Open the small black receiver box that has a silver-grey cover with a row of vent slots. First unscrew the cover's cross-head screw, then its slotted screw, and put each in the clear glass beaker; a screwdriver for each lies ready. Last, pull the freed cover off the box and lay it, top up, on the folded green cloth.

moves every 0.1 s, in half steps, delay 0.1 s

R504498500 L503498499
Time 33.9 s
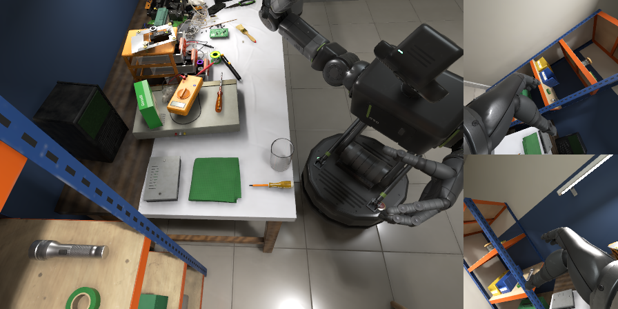C559 R500580402461507408415459533096t515488623i521606624m504606625r487607622l472604602e531644492 L563610304402495522522492597096t515512623i521394624m504394625r487393622l472396602e636668270

R499506497 L501508498e473526507
R494526493501500498500e495522496 L498528495501500498500e428566518
R492546490e493542490 L492550494e390596529
R496552494503500499500e492554490 L494554495503500499500e377598534
R504542500e492554488 L502542501e378576537
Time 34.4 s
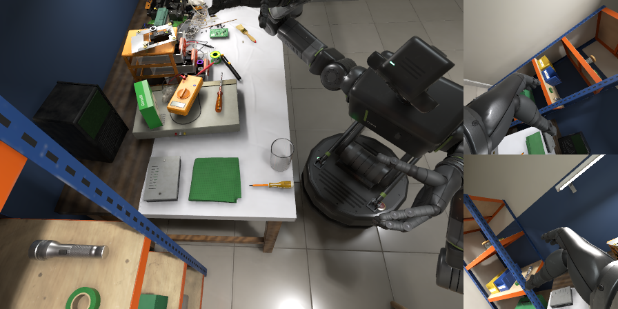C559 R499587401461508408415460533096t515488623i521606624m504606625r487607622l472604602e530648491 L562617303402496522522491597096t515512623i521394624m504394625r487393622l472396602e625679273

R514520508498500504500e499540493 L512518508498500504500e388544539
R518500513e505520498 L515498511e421516534
R515490511 L512488508e462500520
hold
R504500500500500500500
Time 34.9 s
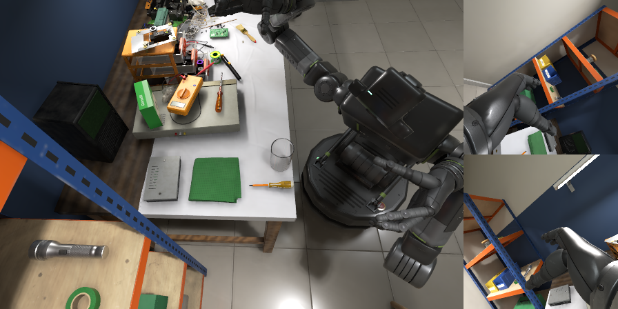C559 R501591403460507408415459534096t515488623i521606624m504606625r487607622l472604602e530656490 L563620304403495522522492597096t515512623i521394624m504394625r487393622l472396602e603687281

R498504495 L499504497500500500500
hold
R496504498506500501500t500505501i500495501m500495500r500495500l500497502 L502500501
R488514497518502499500
R475530493534506498500t500509501i500491501m500491500r500491500l500493504
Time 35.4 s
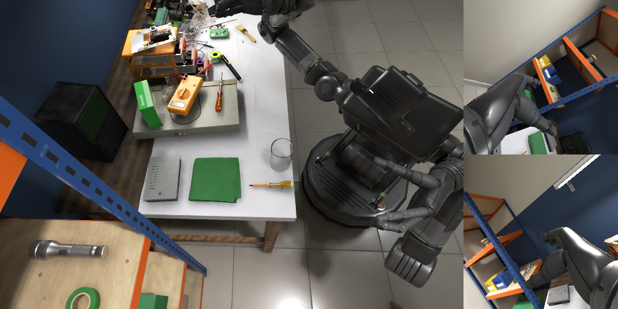C559 R500592402460509409415458532096t515491624i521602625m504604625r488604622l472603603e530657490 L563620304403495522522492597096t515512623i521394624m504394625r487393622l472396602e603688281

R461546489550510496500t500512500i500489500m500488500r500488500l501491504
R455554488559508496500t500512500i500488500m500488500r500488500l501491504
R456558491562506495500t500511500i500490500m500488500r500488500l500492503
R459560494562502495500t500512500i500489500m500488500r500488500l500490502
R463558499562500495500t500513500i500489500m500488500r500488500l500487501
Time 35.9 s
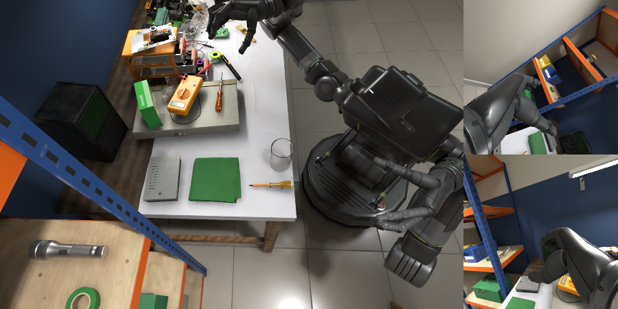C559 R489606400457549424415450517063t515507624i521586626m504586625r488586622l472590609e532652490 L563621304403495522522492597096t515512623i521394624m504394625r487393622l472396602e603688281

R466560502562496495500t500511500i500489500m500489500r500490500l500488500
R472558505562494495500t500511499i500495499m500497499r500495500l500494500
R476558509562490493500t500499500i500498500m500499500l500501500
R479556512561488492500t500499500i500499500m500499500r500499500l500499500
R481554513559486492500t501515497i500490499m500494499
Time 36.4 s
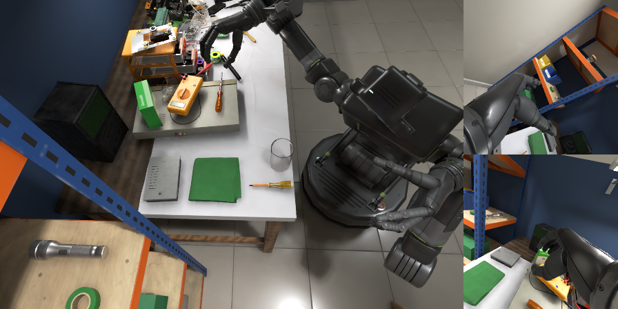C559 R481623403464583457412454486040t515520624i521575625m504576625r488575622l473578610e533645488 L563620304403495522522492597096t515512623i521394624m504394625r487393622l472396602e603688281

R484552517559482492500t500501500i500499500m500498500l500500499
R489550519557478491500l500499500
R491548520555476490500
R493546521554474487500
R495542522552470486500
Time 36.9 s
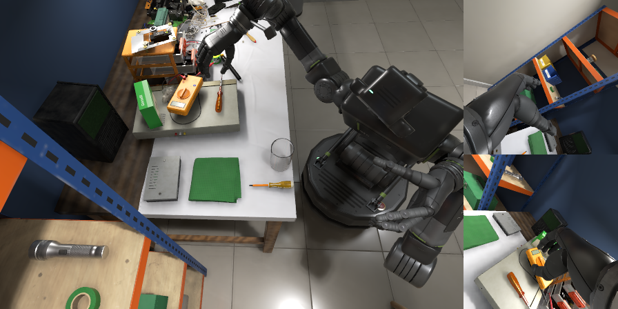C559 R478637409475597497415477454037t515521624i521573625m504573625r488574622l473576609e534639485 L563620304403495522522492597096t515512623i521394624m504394625r487393622l472396602e603688281

R498538523550466486500
R497534525549464485500
R500532524548464482500
R502528525544460480500
R503526523542458480500
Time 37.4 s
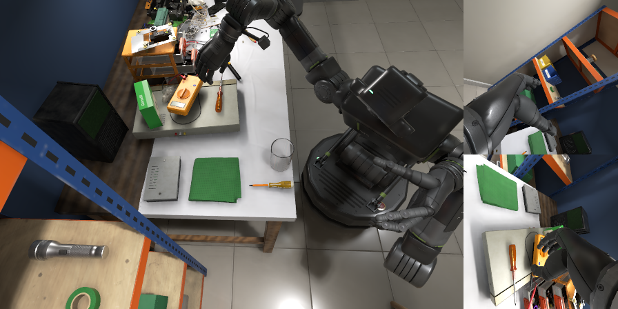C559 R477646416485594532432513428038t515520624i521573625m504573625r488574622l473576609e532634480 L563620304403495522522492597096t515512623i521394624m504394625r487393622l472396602e603688281

R503522523538456480500
R502520521536456479500
R502518519534454478500
R502516519530452477500
R503512517527450475500
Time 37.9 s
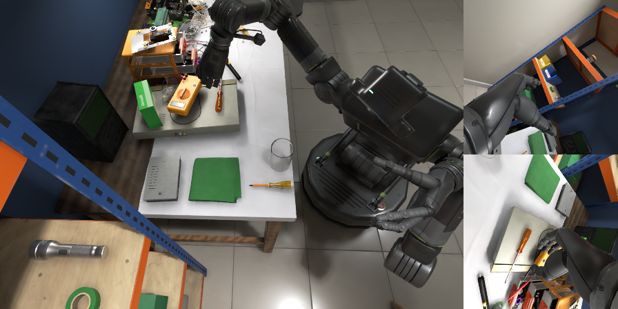C559 R477652422485583554467547418038t515520624i521573625m504573625r488574622l473576609e529631475 L563620304403495522522492597096t515512623i521394624m504394625r487393622l472396602e603688281

R502510514525448474500e493484473
R501510512522448475500e501472470
R500508509519448473500e508464468
R501506507512446473500e503468469
R500506504511446472500
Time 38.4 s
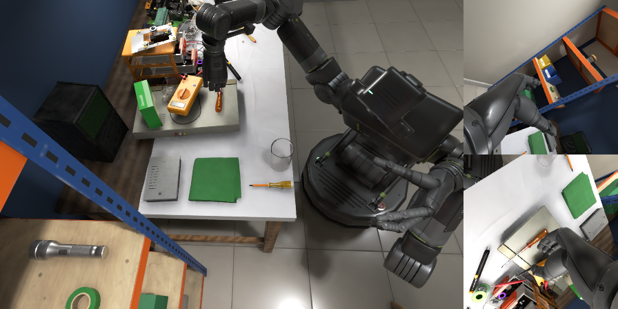C559 R476655426477576561516564425038t515520624i521573625m504573625r488574622l473576609e528626469 L563620304403495522522492597096t515512623i521394624m504394625r487393622l472396602e603688281

R500506500508444473500e491486467
R499504497504444471500
R500502496502446472500
R501504494499446473500
R499506488495444473500e483500470
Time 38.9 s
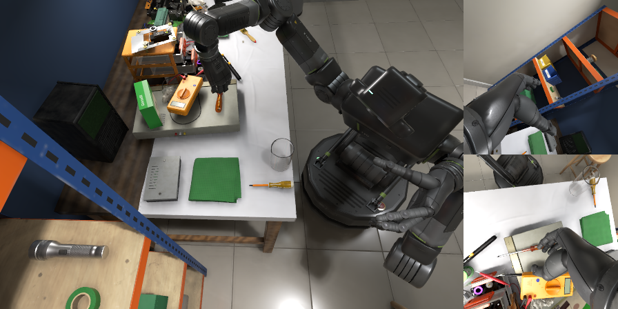C559 R476657425469580551562558447038t515520624i521573625m504573625r488574622l473576609e526624462 L563621304403495522522492597096t515512623i521394624m504394625r487393622l472396602e603688281

R499504484491444472500e493484462
R500504480490444474500e501472454
R502504477487446475500e504470452
R502508477485448475500e504474452
R501518478485456480500e496488465
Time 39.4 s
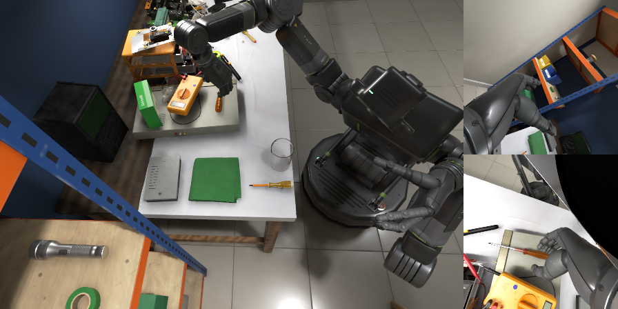C559 R475659420470591529591537479038t515520624i521573625m504573625r488574622l473576609e525620454 L563620304403495522522492597096t515512623i521394624m504394625r487393622l472396602e603688281

R500532485489468486500e486508487
R501540492494482493500
R502538496
R503526499500498500500
hold
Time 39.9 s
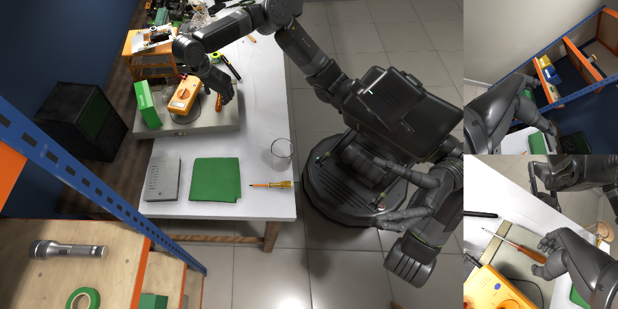C559 R475667416473595517596528495038t515520624i521573625m504573625r488574622l473576609e523620452 L563621304403495522522492597096t515512623i521394624m504394625r487393622l472396602e603688281

hold
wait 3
R504496500
R506494501
hold
hold
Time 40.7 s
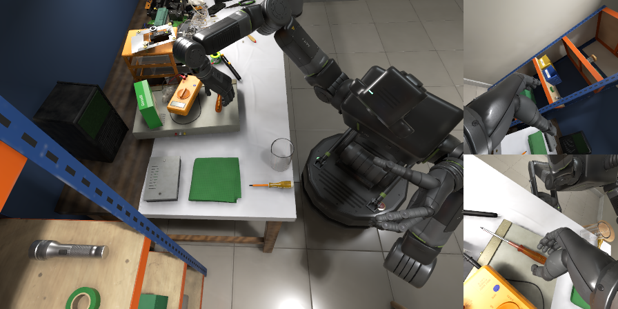C559 R475668416473595517596528496038t515520624i521573625m504573625r488574622l473576609e523621452 L563621304403495522522492597096t515512623i521394624m504394625r487393622l472396602e603688281

hold
R502506501499500493500
R501516503499500484500
R499528502497502477500e474516475
R499534502498502475500e480508462
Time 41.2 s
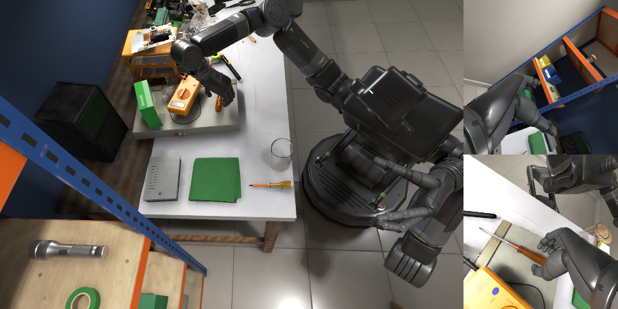C559 R475670417480597516598521495038t515520624i521573625m504573625r488574622l473576609e522622452 L563621304403495522522492597096t515512623i521394624m504394625r487393622l472396602e603688281

R501534503498502479500e482508468
R504530502500500487500e482514485
R504520502e484518501
R504512502e487516505
R503506499
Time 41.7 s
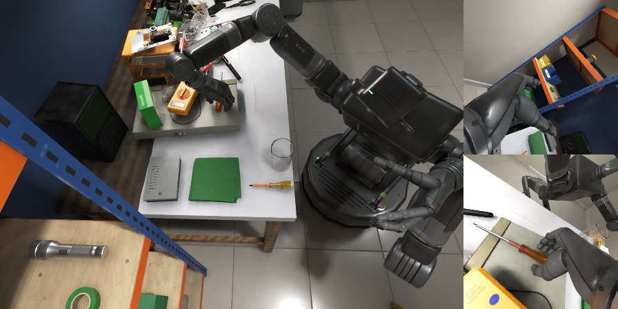C559 R475678417493599515600508494038t515520624i521573625m504573625r488574622l473576609e518625448 L563620304403495522522492597096t515512623i521394624m504394625r487393622l472396602e603688281

hold
hold
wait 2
Rt500505500i500495500m500497501r500495500l500496500
hold
Ri500495500m500497501r500495500l500496500
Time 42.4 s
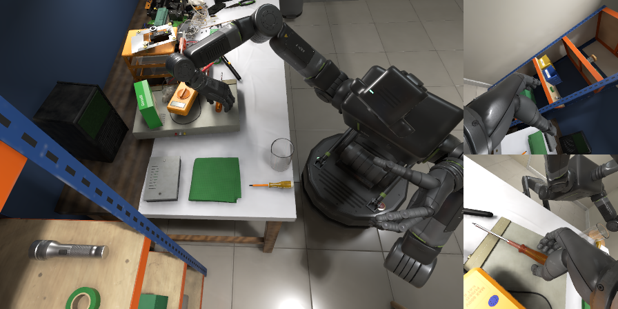C559 R476678417493599515600508495036t515521624i521572625m504572624r488573622l473575609e517626449 L563621304403495522522492597096t515512623i521394624m504394625r487393622l472396602e603688281

Rt500504500i500495500m500496501r500495500l500496500
Ri500495500r500495500l500495500
Rt500504500i500495500m499496501r500495500l500495500
Rt500504500i500495500m499496501r500495500l500494500
Rt500504500i500495500m500496500r500495500l500494500
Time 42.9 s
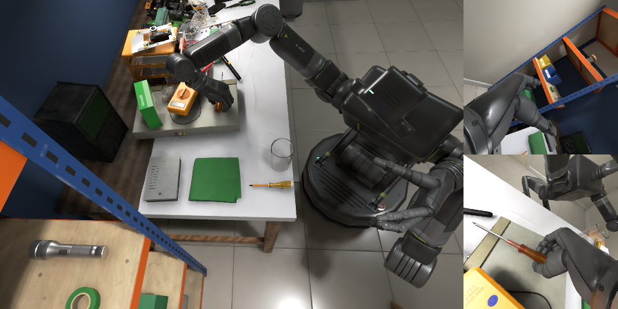C559 R476678417493599515600508495022t515528624i521564625m504566625r488564622l472567609e517626449 L563621304403495522522492597096t515512623i521394624m504394625r487393622l472396602e603688281

Rt500499500i500499500m500496501r500499500l500494500
Rm500496501l500494500
Rt500503499i500497499m500501500r500499499l500497500
Rt502522493i499488496m500498498r500497499
Rt504538484i499480493m500494497r500495498
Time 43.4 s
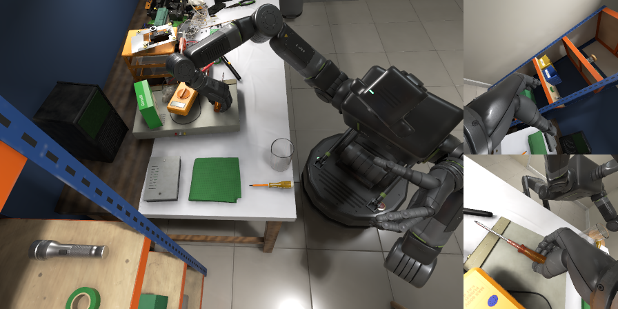C559 R476678417493599515600508495019t515527625i521561626m504561625r488562622l472558610e517626449 L563620304403495522522492597096t515512623i521394624m504394625r487393622l472396602e603688281

Rt506547475i499474488m501489495r501494498
Rt505544476i499473487m501488495
Ri499472487r501493498l500499500
hold
hold
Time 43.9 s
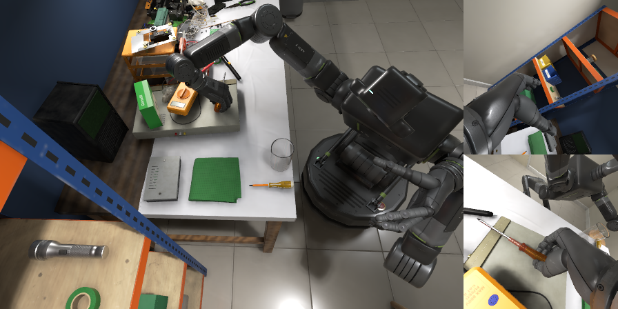C559 R475679417493599515600508494014t516532624i521561626m504562624r488561622l472558610e517626449 L563620304403495522522492597096t515512623i521394624m504394625r487393622l472396602e603688281

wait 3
R504482502500500509500
R504462500501500516500
R508436493499502526500 L504496500
R510426483499502530500t503542477i499471486r500493497e524478509
R513440457494504528500
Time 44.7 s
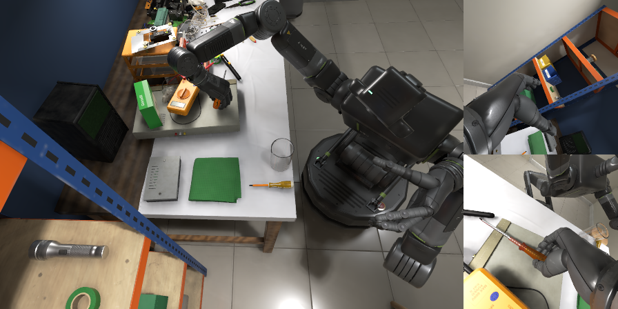C559 R475673416484597516598517494014t517532624i521562626m504561625r488560622l472557610e521623451 L563620304403495522522492597096t515512623i521394624m504394625r487393622l472396602e603688281

R512464431490506522500e502492486
R514474405485510519500e489502480
R515474395482514520500e479512479
R509470392479520526500e482510476
R500468394478524529500e485506471
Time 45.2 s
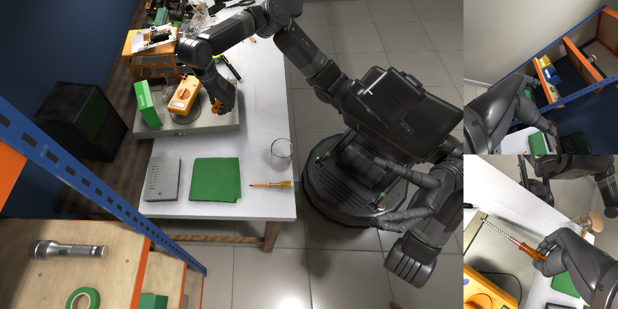C559 R477662399465593509592536485014t517532624i520562626m504561624r487560621l472557610e522621449 L563620304403495522522492597096t515512623i521394624m504394625r487393622l472396602e603688281

R491464395474526532500e485506469
R480464399471526535500t502542477r501494498e485506471
R470462401468526536500e488504468
R463464402466524535500e486504467
R459464402461522533500e485508469
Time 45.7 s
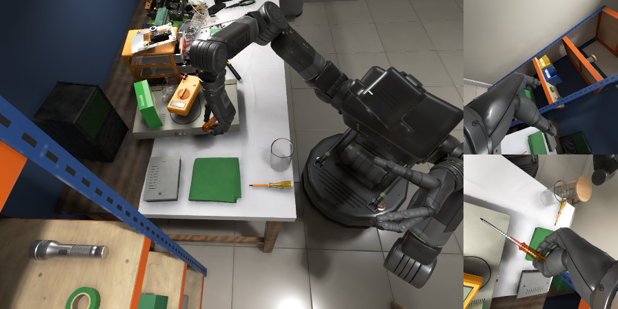C559 R472654373442581501574553458014t517532624i520562626m504561624r487560621l472557610e519622443 L563620304403495522522492597096t515512623i521394624m504394625r487393622l472396602e603688281

R455464405457518531500e487508475
R454464409453516531500t501542478
R450462411449512530500
R447462419446508528500
R442464425446508526500
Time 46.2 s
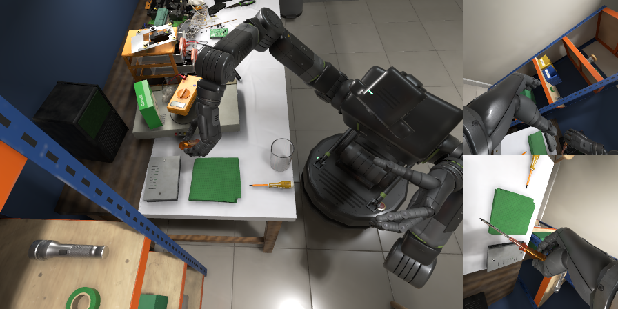C559 R460645349422561486551548429014t517532624i520562626m504561624r487560621l472557610e516623437 L563620304403495522522492597096t515512623i521394624m504394625r487393622l472396602e603688281

R434466437445508525500
R428470450444506527500
R414482467447508531500
R407498482451512530500
R425516492465510524500t500542478
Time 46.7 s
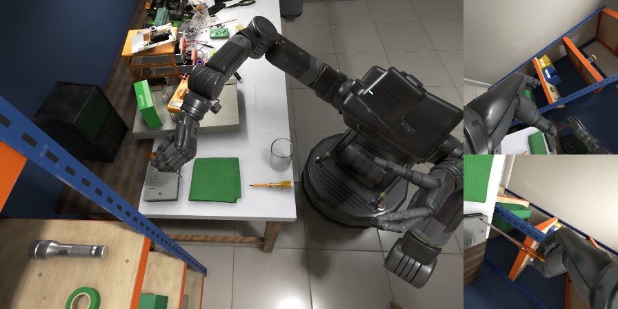C559 R443637334410532470538520410014t517532624i520562626m504561624r487560621l472557610e512629437 L563620304403495522522492597096t515512623i521394624m504394625r487393622l472396602e603688281

R452528498479506517500
R479526502
R495520502
R504510502499500502500
hold
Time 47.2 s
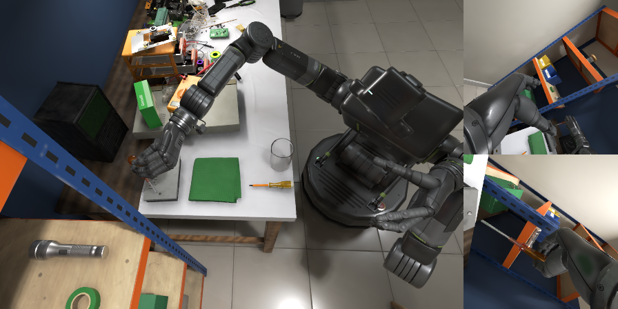C559 R431642333406516470532509406014t516532624i520561626m504561625r487560621l472557610e510633436 L563620304403495522522492597096t515512623i521394624m504394625r487393622l472396602e603688281

hold
hold
R503500499500508500500
R503500499500514500500
R506496496503520499500
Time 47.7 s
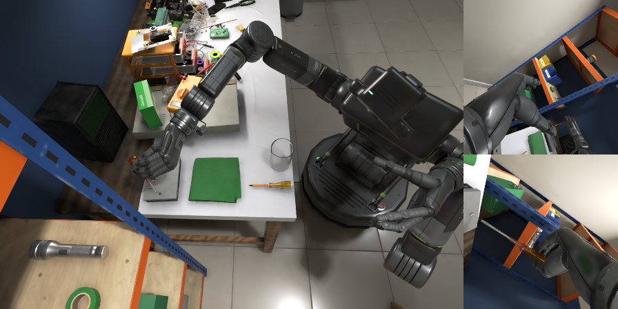C559 R431643333405516472530508405014t516532624i520561626m504561625r487560621l472557610e511631435 L563620304403495522522492597096t515512623i521394624m504394625r487393622l472396602e603688281

R506500496501524498500e496504476
R502502495501528498500e482524476
R500502496499530497500e481526474
R502496496500530500500e484520468
R506494496500530500500t500541478i499470485r501492497e488516464
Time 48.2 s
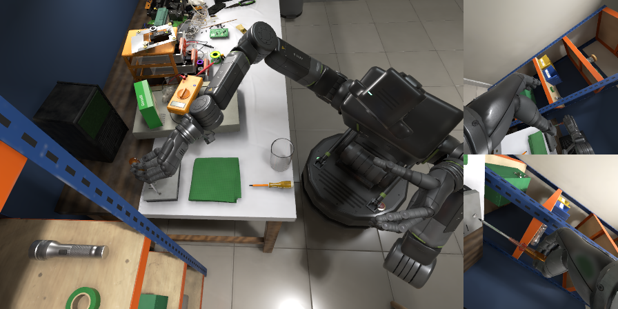C559 R431644333402518492510509401014t516532624i520561626m504561625r487560621l472557610e511630430 L563621304403495522522492597096t515512623i521394624m504394625r487393622l472396602e603688281

R504498495500530500500e489518457
R502502495501528498500e492516455
R502502496501522498500
R503496499500516500500e494512469
R504494500
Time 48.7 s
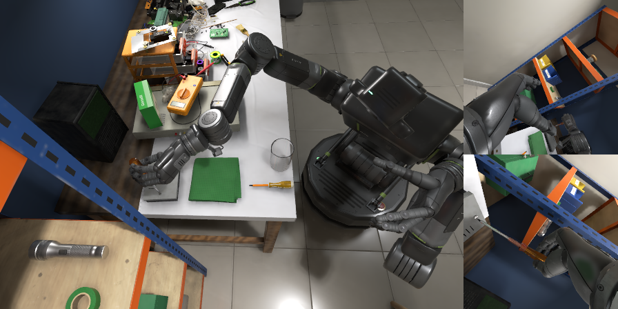C559 R431645332403519515487510401014t516532624i521561626m504561624r488560621l472557610e509632422 L563621304403495522522492597096t515512623i521394624m504394625r487393622l472396602e603688281

R502498501500504500500
R502498501
hold
hold
R503498499
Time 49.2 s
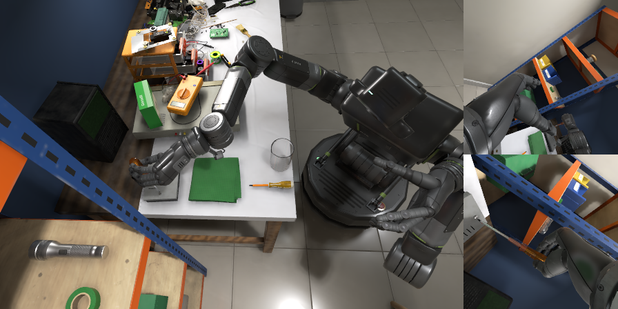C559 R431644332404519519483509402014t516532624i521561626m504561624r488560621l472557610e509633420 L563620304403495522522492597096t515512623i521394624m504394625r487393622l472396602e603688281

R503498497e493512490
R503500497e491518491
R502500501e489520495
R502504501
R502506501
